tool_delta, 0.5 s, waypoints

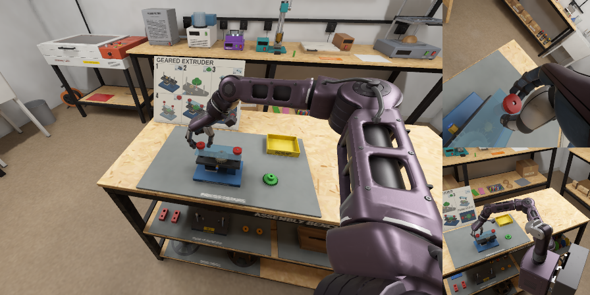R -63 362 418, 1 100 0, -100 1 4, 31, tips 13 18 104, 20 62 105, 4 61 105, -8 36 47, -18 35 42. Base. Head -24 42. Camera 492, 0 67 75, 100 0 0

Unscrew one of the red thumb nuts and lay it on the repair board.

R501502499499500600501t500499500i500500500m500501500r499498507l500499505 B500500500 E501500
